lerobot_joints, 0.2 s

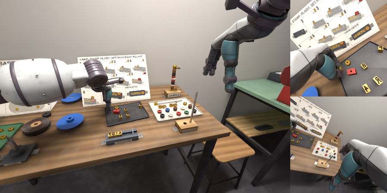R joints 135 58 -66 122 -102 97 -120, 659 -217 283, 0 0 -100, 100 0 0, 119, tips 21 -14 152, 30 130 154, 6 130 155. L joints 130 48 -94 101 57 -76 73, 856 221 43, 0 0 -100, -97 -26 0, 4, tips 22 -40 153, 24 -74 155, 9 -54 86. Torso joints 288. Camera 267 3 424, 88 2 -48, 3 -100 0
{"right_j1.pos": 135.3, "right_j2.pos": 58.1, "right_j3.pos": -66.3, "right_j4.pos": 121.8, "right_j5.pos": -102.1, "right_j6.pos": 97.2, "right_j7.pos": -120.1, "right_grip.pos": 100, "right_thumb_x.pos": 21.3, "right_thumb_y.pos": -13.5, "right_thumb_z.pos": 151.9, "right_index_x.pos": 30.0, "right_index_y.pos": 129.6, "right_index_z.pos": 153.6, "right_middle_x.pos": 5.7, "right_middle_y.pos": 130.3, "right_middle_z.pos": 154.5, "left_j1.pos": 130.1, "left_j2.pos": 47.8, "left_j3.pos": -94.4, "left_j4.pos": 100.9, "left_j5.pos": 57.5, "left_j6.pos": -75.6, "left_j7.pos": 73.2, "left_grip.pos": 3, "left_thumb_x.pos": 21.6, "left_thumb_y.pos": -39.8, "left_thumb_z.pos": 152.8, "left_index_x.pos": 23.9, "left_index_y.pos": -73.6, "left_index_z.pos": 154.7, "left_middle_x.pos": 8.9, "left_middle_y.pos": -54.4, "left_middle_z.pos": 86.4, "t1.pos": 287.9}

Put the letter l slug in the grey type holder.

{"right_j1.pos": 135.2, "right_j2.pos": 58.2, "right_j3.pos": -66.4, "right_j4.pos": 121.9, "right_j5.pos": -102.2, "right_j6.pos": 97.2, "right_j7.pos": -120.0, "right_grip.pos": 100, "right_thumb_x.pos": 21.2, "right_thumb_y.pos": -13.5, "right_thumb_z.pos": 151.9, "right_index_x.pos": 30.0, "right_index_y.pos": 129.5, "right_index_z.pos": 153.6, "right_middle_x.pos": 5.7, "right_middle_y.pos": 130.2, "right_middle_z.pos": 154.5, "left_j1.pos": 132.1, "left_j2.pos": 49.3, "left_j3.pos": -93.9, "left_j4.pos": 102.2, "left_j5.pos": 61.1, "left_j6.pos": -72.9, "left_j7.pos": 65.8, "left_grip.pos": 0, "left_thumb_x.pos": 22.4, "left_thumb_y.pos": -46.6, "left_thumb_z.pos": 151.0, "left_index_x.pos": 24.9, "left_index_y.pos": -65.9, "left_index_z.pos": 152.6, "left_middle_x.pos": 8.9, "left_middle_y.pos": -54.4, "left_middle_z.pos": 83.8, "t1.pos": 289.5}
